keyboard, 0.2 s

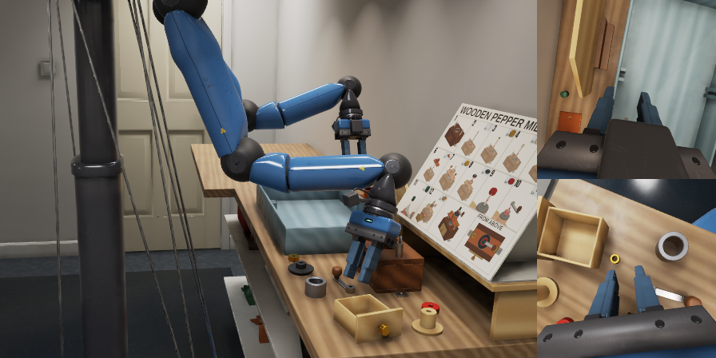R 189 449 1081, -33 88 -34, -71 1 71, 25. L 258 333 1635, 8 92 -39, -98 0 -19, 36. Base. Camera 505, 1 23 97, 100 -2 0

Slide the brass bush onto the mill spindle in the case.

R> a6 f1 s3 q14
